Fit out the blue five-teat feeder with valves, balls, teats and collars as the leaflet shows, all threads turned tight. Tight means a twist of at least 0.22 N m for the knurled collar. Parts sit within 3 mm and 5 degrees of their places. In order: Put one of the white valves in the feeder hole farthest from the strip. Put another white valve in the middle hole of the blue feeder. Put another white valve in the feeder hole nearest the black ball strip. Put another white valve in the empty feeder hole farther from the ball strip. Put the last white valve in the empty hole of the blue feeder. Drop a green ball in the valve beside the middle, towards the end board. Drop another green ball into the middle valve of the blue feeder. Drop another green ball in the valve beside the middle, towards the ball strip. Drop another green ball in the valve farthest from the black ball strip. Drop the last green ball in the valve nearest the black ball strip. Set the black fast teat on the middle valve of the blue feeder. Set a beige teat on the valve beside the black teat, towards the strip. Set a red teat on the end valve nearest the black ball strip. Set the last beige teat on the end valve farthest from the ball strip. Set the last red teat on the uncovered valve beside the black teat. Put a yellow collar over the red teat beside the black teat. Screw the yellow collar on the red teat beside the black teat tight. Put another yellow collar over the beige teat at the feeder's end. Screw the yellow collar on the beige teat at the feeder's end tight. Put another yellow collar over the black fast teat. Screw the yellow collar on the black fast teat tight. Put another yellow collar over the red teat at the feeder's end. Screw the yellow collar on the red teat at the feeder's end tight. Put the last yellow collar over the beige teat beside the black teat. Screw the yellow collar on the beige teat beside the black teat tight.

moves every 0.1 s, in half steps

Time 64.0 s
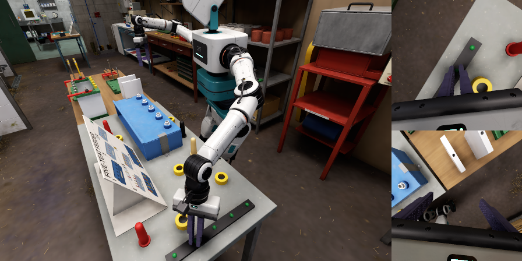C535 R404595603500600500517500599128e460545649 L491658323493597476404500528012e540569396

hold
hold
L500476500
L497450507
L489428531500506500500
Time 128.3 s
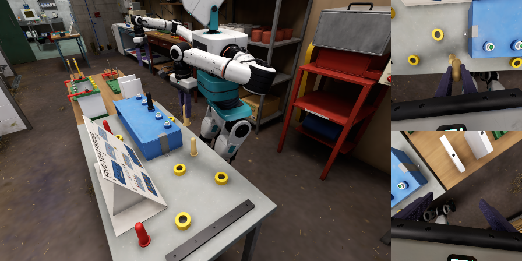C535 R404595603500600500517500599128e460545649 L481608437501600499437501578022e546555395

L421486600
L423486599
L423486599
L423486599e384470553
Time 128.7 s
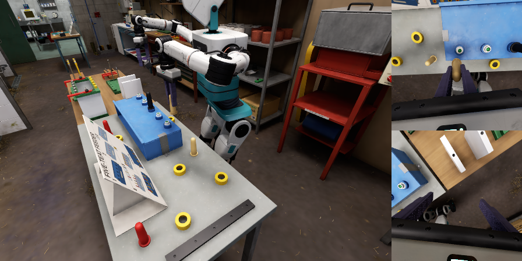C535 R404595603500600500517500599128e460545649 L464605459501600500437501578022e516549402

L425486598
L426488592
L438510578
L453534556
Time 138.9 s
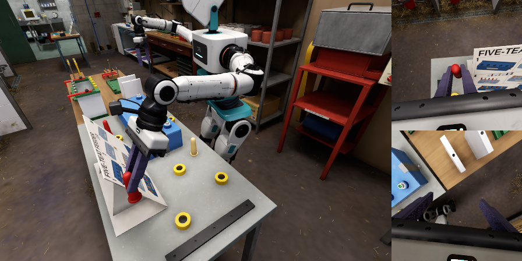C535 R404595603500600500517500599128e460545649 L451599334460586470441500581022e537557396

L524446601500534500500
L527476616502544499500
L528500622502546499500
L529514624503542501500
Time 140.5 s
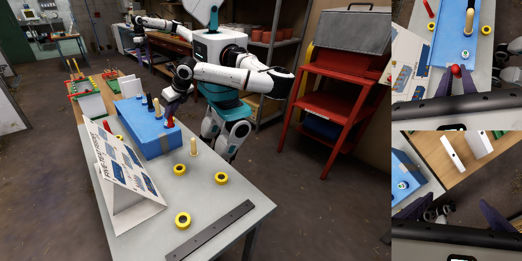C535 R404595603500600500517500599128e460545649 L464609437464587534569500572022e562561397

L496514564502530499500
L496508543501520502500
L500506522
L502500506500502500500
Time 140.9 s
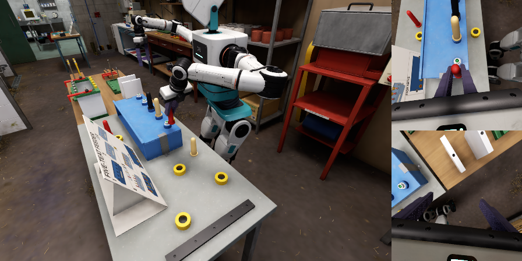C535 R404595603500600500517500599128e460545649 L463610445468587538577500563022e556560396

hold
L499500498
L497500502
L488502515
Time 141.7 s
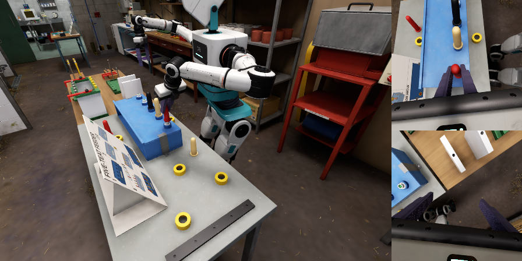C535 R404595603500600500517500599128e460545649 L456611453469587538578500563022e546559395

L490518514
L496516505
L498512501
L500510500
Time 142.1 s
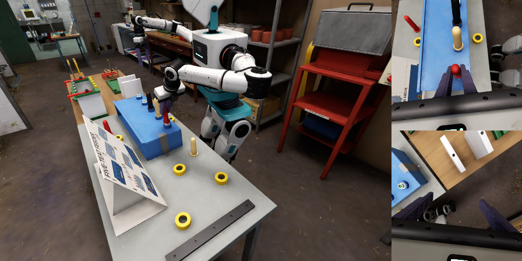C535 R404595603500600500517500599128e460545649 L456614455468587538578500563022e544559395

L502510499
L501514497
L501516497
L501520497500500500496
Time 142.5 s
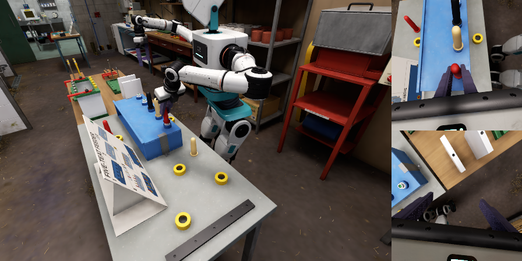C535 R404595603500600500517500599128e460545649 L455615455468586539578500563022e544560395

L501520497500500500508
hold
hold
L502510499497500499508
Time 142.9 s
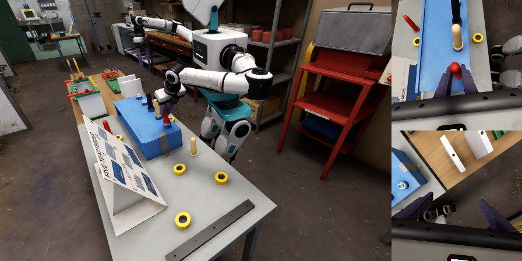C535 R404595603500600500517500599128e460545649 L456617455468586540578500563024e545560395

L502508499497500499508
hold
L500500500500500500508
hold
L500498500500500500508
hold
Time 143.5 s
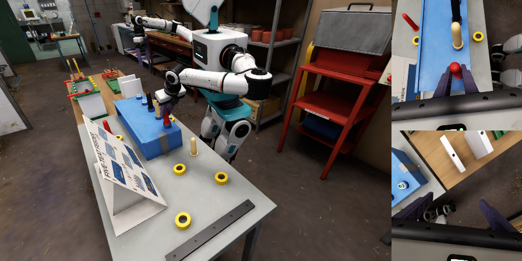C535 R404595603500600500517500599128e460545649 L456618454468587539578501563026e545560395

hold
L500500500500500500508
L500500500500500500516
hold
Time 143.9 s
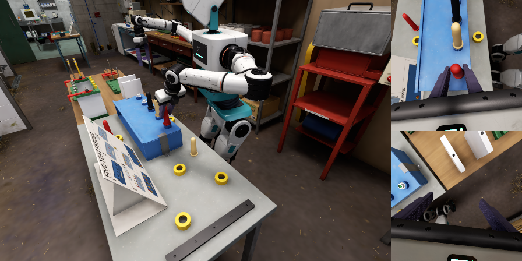C535 R404595603500600500517500599128e460545649 L456618454468587539578501563042e545560395

hold
hold
hold
hold
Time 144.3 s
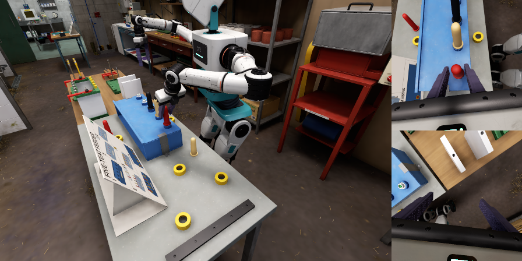C535 R404595603500600500517500599128e460545649 L456617454468587539578501563042e545560395

hold
hold
hold
hold
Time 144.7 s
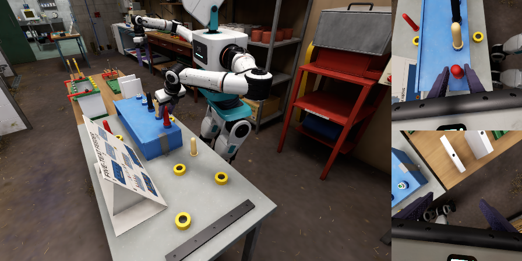C535 R404595603500600500517500599128e460545649 L456618454468587539578501563042e545560395

hold
hold
hold
L500476500
L500446500500500500506
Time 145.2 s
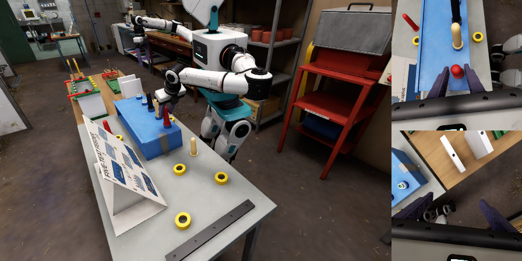C535 R404595603500600500517500599128e460545649 L456616454468587539578500563042e545560395

L502418496499500498500e494476502
L507410493498494497500e498470501
L525454479492474491500
L542510466486454485500
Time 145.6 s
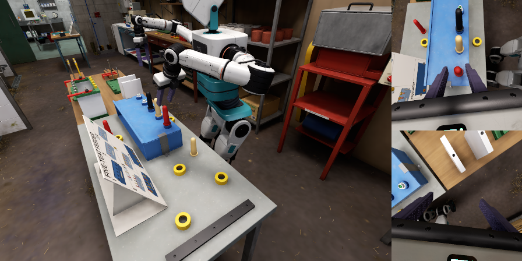C535 R404595603500600500517500599128e460545649 L458600452468589533572500570048e545555395

L551540458485446481500
L553546457486446478500
L555548456489446476500
L556546457491444475500
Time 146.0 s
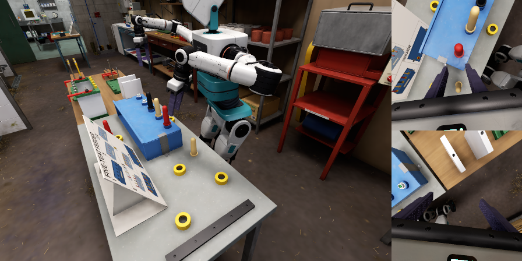C535 R404595603500600500517500599128e460545649 L470610443473596511538500592048e551556396

L560546460493444474500
L559546462494444473500
L556546465497446473500
L552546469501448476500
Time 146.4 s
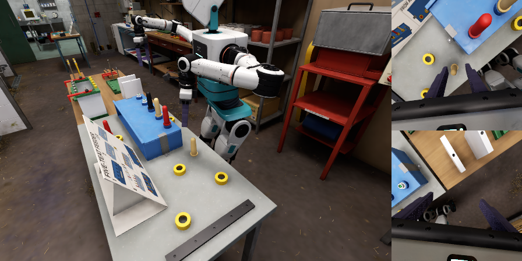C535 R404595603500600500517500599128e460545649 L483620434490600500497500600048e553558396

L542554476501460483500
L529558482500476488500
L513552491501490494500
L503540498
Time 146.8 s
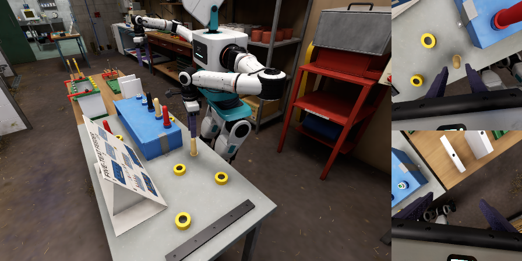C535 R404595603500600500517500599128e460545649 L489632430500600500476500597048e556561396

L502522499
L500506500
hold
hold
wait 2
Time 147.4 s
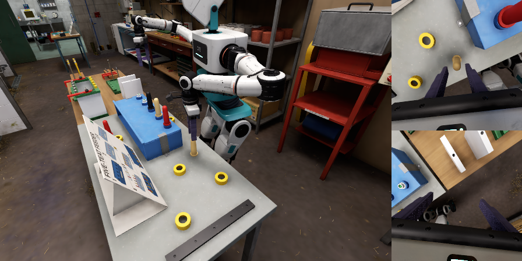C535 R404595603500600500517500599128e460545649 L489634430500600500476500597048e556561396

L501522502
L501544502500500500497
L502558499
L502562499e491506496
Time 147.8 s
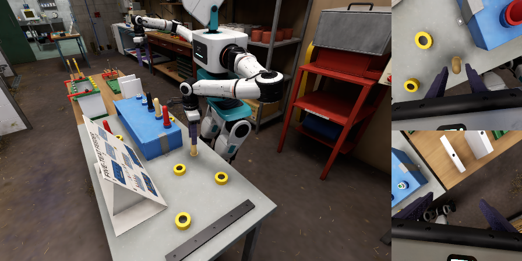C535 R404595603500600500517500599128e460545649 L489642430500600500476500597045e555563396

L501552502500500500497e489502498
L500534500
L502518499498500501497
hold
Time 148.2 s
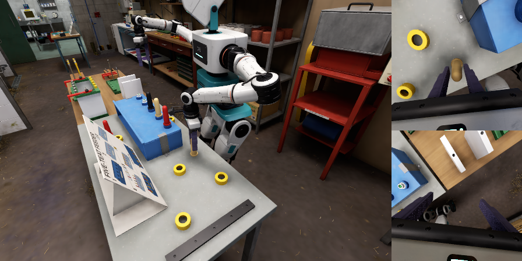C535 R404595603500600500517500599128e460545649 L490651431500600500476500597039e553564396

L500500500500500500497
hold
L500500500500500500497
hold
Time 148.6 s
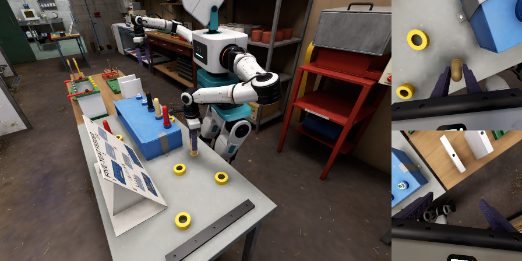C535 R404595603500600500517500599128e460545649 L490651431500600500476500597033e553564396

L500500500500500500497
hold
L500500500500500500497
hold
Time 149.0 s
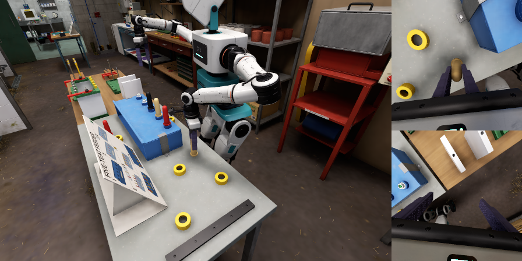C535 R404595603500600500517500599128e460545649 L490651431500600500476500597027e553564396

L500500500500500500497
hold
hold
L500500500500500500497
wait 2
L500476500
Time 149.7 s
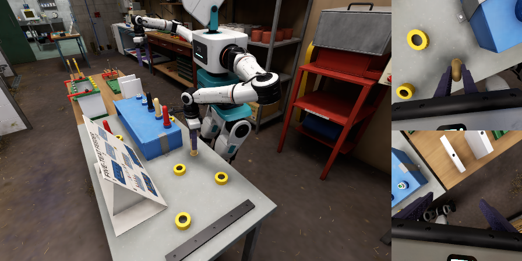C535 R404595603500600500517500599128e460545649 L490650431500600500476500597024e553564396

L500450500500500500497
L496422500
L489402502
L477392505
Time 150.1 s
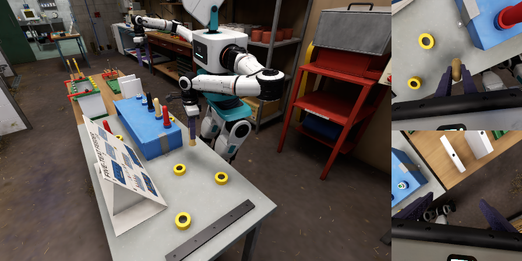C535 R404595603500600500517500599128e460545649 L488632431500600500476500597023e555561396

L460394509
L439408513500502500497e428464499
L418424517500504500500e405460504
L401446520500506500500e392460512
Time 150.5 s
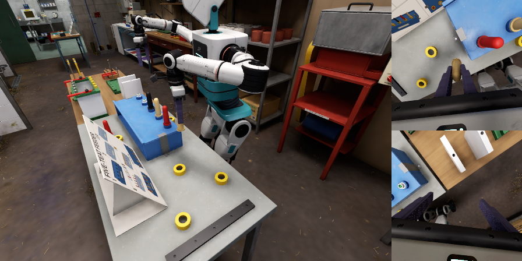C535 R404595603500600500517500599128e460545649 L473613434500600500478500598022e541554396

L389466523500506500500e387470520
L386478525500504500500e388478529
L387484532500504500500e395480536
L392486538501504502500
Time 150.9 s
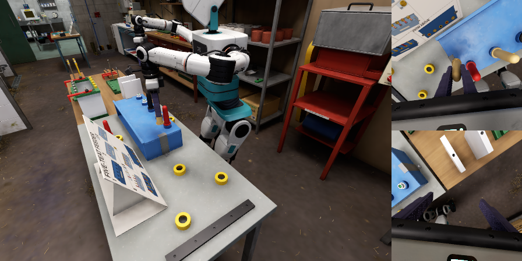C535 R404595603500600500517500599128e460545649 L449608440501600500482500598022e516548402

L395484548499506503500
L404482561499508503500
L415482571499510503500
L431486570499510503500
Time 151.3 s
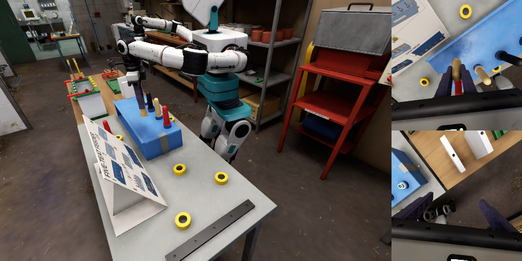C535 R404595603500600500517500599128e460545649 L429604454501600500488500599022e495545415

L448496559499506503500
L469512537499504503500
L486524516
L497518502
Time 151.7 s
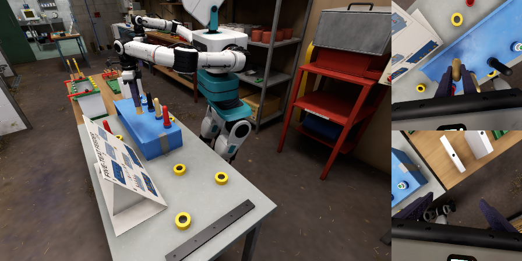C535 R404595603500600500517500599128e460545649 L423607461500600499490501600022e487546423

hold
hold
hold
B500500497
B500500487
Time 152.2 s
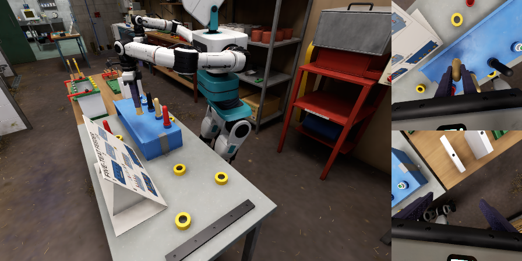C535 R404595603500600500517500599128e461545649 L423607461500600500491500600022e487546422

B500500473
R502500503 L499500503 B500500459
B500500448
L499500503 B500500439
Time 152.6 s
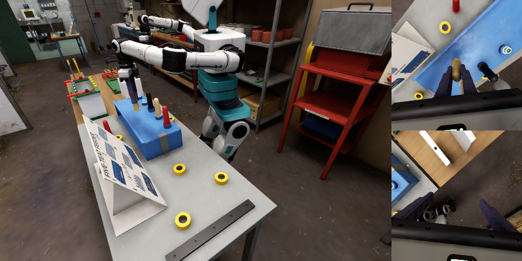C535 R413595618500600500528500596128e475546657 L416607474500600500502500600022e475546429

R499500503 L499500503 B500500432
B500500428
B500500426
B500500428
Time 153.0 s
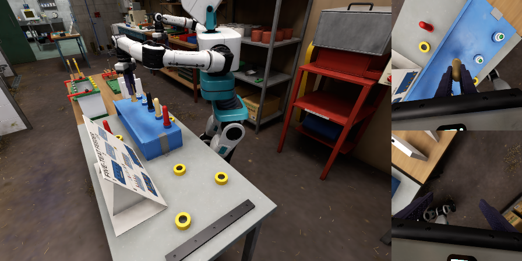C535 R434595643500600500548500588128e503546667 L406607502500600500524500597022e454546445

B500500433
B500500440
B500500450
R499500498 B500500461
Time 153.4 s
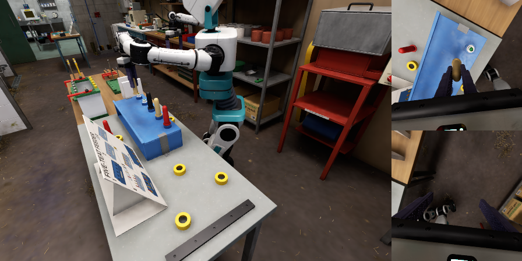C535 R456595659499600500564500577128e528546671 L402607527500600500541500591022e438546461

B500500474
R498500497 L501500497 B500500488
L500500496
hold
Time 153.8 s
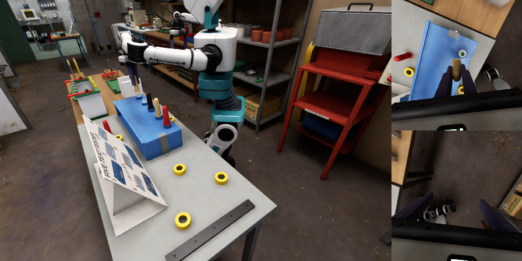C535 R462595663500600500567500574128e535545671 L402607533500600500546500589022e435546466

hold
hold
L510510512
L519522526500498500500
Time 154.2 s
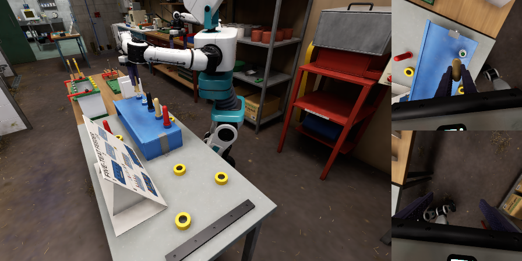C535 R462595663500600500567500574128e534545671 L403608534500600500545500589022e435546466

L520524528
L516518521500498500500
L509510511
hold
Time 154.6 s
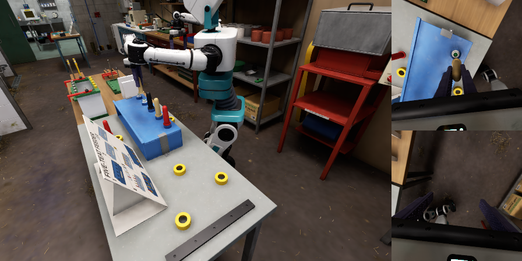C535 R462595663500600500567500574128e534545671 L406612538500600500544500590022e434548469

hold
L484500508
L467504516
L469512515
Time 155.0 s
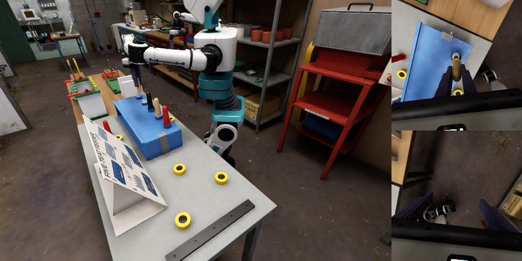C535 R462595663500600500567500574128e534545671 L403612540500600500544500590022e434548472

L479518508
L490516504
L497512502
L498510501
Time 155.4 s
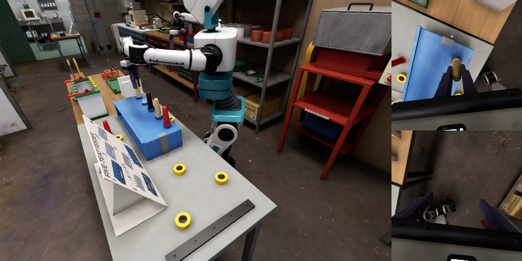C535 R462595663500600500567500574128e534545671 L400616541500600500544500590022e434550474

L500510500
L500512500
L500514500500500500496
L500518500500500500508
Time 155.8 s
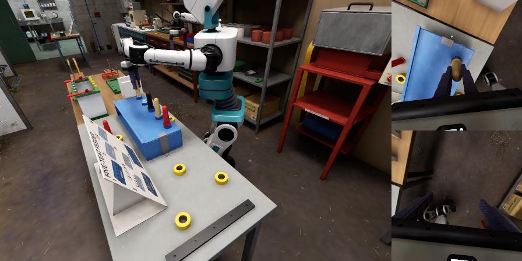C535 R462595663500600500567500574128e534545671 L400617541500600500544500590024e433551474

L500512500500500500508
hold
L500500500500500500508
hold
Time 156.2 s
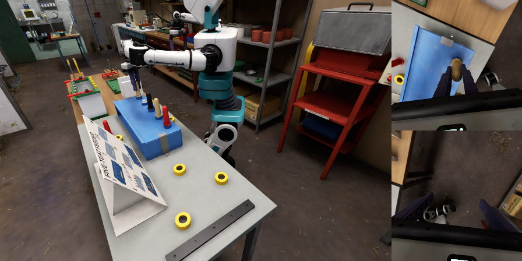C535 R462595663500600500567500574128e534545671 L400619541500600500544500590025e433552474

L500500500500500500508
hold
hold
L500500500500500500508
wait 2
L500500500500500500516
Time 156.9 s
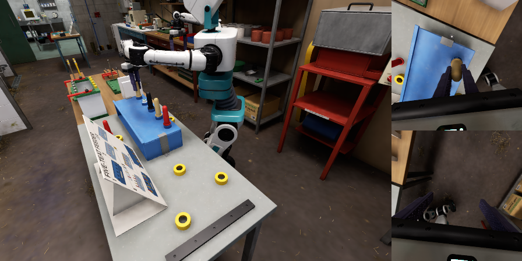C535 R462595663500600500567500574128e534545671 L400619541500600500544500590036e433552474

hold
hold
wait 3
L500474500
L500444500
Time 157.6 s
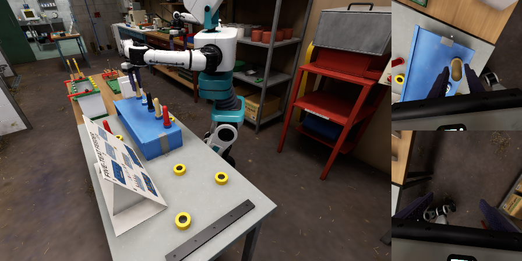C535 R462595663500600500567500574128e534545671 L400617541500600500544500590042e433551474

L499410498
L496394490500498500506
L477420460502490503500
L455468426504482507500
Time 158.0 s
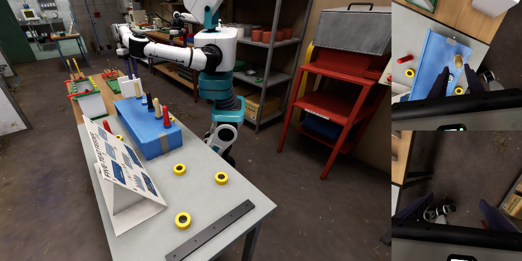C535 R462595663500600500567500574128e534545671 L398598538498600501541500591042e435542472

L444518405504476510500
L441548400503476512500
L441562400503476512500
L441562400503476512500
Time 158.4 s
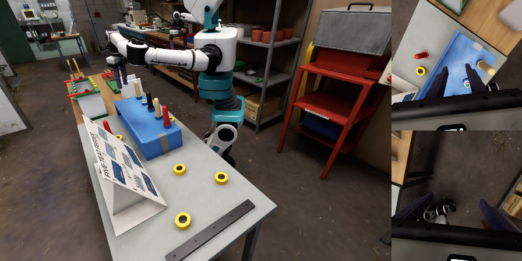C535 R462595663500600500567500574128e534545671 L385606516490599503524500597048e437547455

L441562400502476511500
L441562400500476512500e517524449
L441562400501476513500
L442560402501476513500
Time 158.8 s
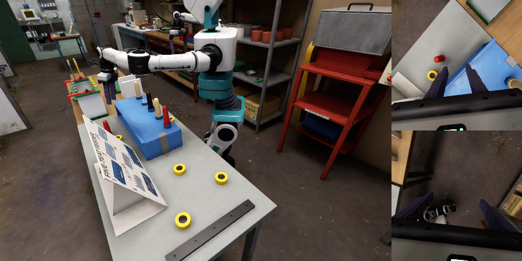C535 R462595663500600500567500574128e534545671 L372619494481598502506500600048e441553443

L449556412500478512500
L458552430498482508500
L476546458499490506500
L489536483
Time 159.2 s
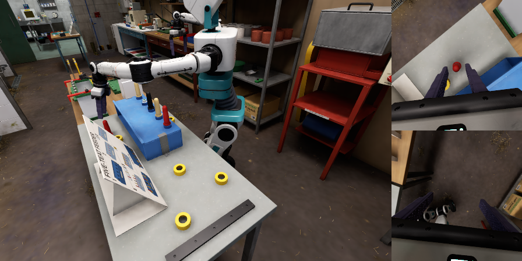C535 R462595663500600500567500574128e534545671 L363631479475597499493500600048e443559439

L498520497
hold
hold
L500500500
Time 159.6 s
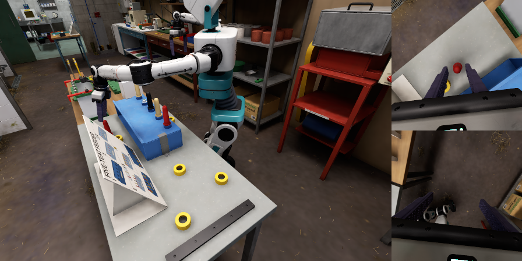C535 R462595663500600500567500574128e534545671 L363634479474597499493500600048e443560439

L500504500
L500522500
L500542500500500500497
L500558500
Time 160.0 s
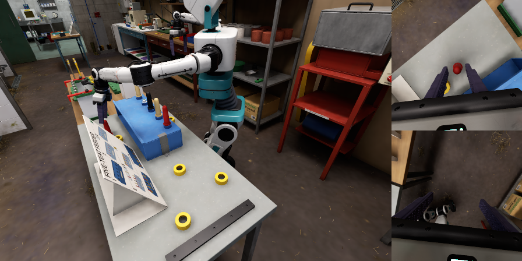C535 R462595663500600500567500574128e534545671 L363638479474597498493500600048e443562439

L500562500
L500552500500500500497
L500536500
L500518500498500501497
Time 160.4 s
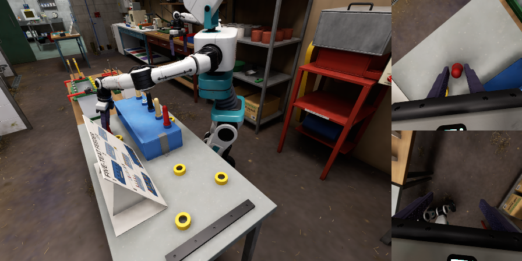C535 R462595663500600500567500574128e534545671 L363650479475597498493500600042e442567441

hold
L500500500500500500497
hold
L500500500500500500497
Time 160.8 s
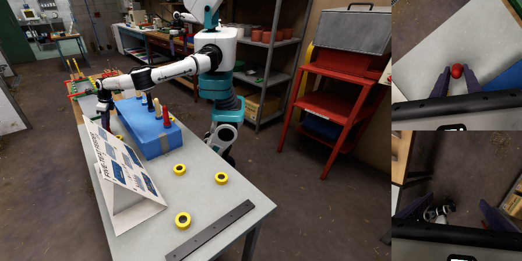C535 R462595663500600500567500574128e534545671 L363650479474597498493500600036e442567441

hold
L500500500500500500497
hold
L500500500500500500497
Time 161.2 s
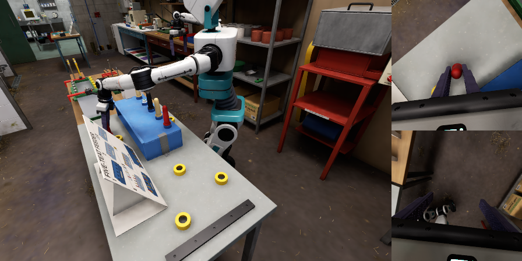C535 R462595663500600500567500574128e534545671 L363650479474597498493500600030e442567441

hold
L500500500500500500497
hold
hold
L500500500500500500497
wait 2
L500500500500500500497
hold
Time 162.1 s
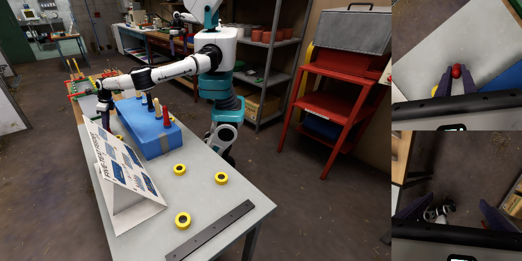C535 R462595663500600500567500574128e534545671 L363650479474597498493501600023e442567441

hold
L500476500
L500450500
L500420500501500502497
